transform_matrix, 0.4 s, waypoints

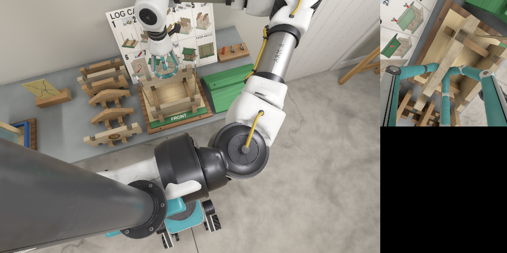R 455 -143 135, 1 0 -100, -100 3 -1, 10, tips 0 -17 199, 4 7 196, -4 7 196. Base. Camera -38 -97 792, 35 -9 -93, -32 -95 -3
matrix: -0.034 -0.999 0.005 0.455 -0.999 0.034 0.002 -0.143 -0.003 -0.005 -1.000 0.135; gripper: 0.010; thumb: 0.000 -0.017 0.199; index: 0.004 0.007 0.196; middle: -0.004 0.007 0.196
base: 0.000 0.000 0.000

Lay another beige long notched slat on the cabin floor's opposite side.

matrix: -0.026 -1.000 0.012 0.455 -1.000 0.026 -0.006 -0.144 0.006 -0.013 -1.000 0.122; gripper: 0.023; thumb: 0.000 0.012 0.188; index: -0.018 -0.012 0.183; middle: 0.017 -0.011 0.183
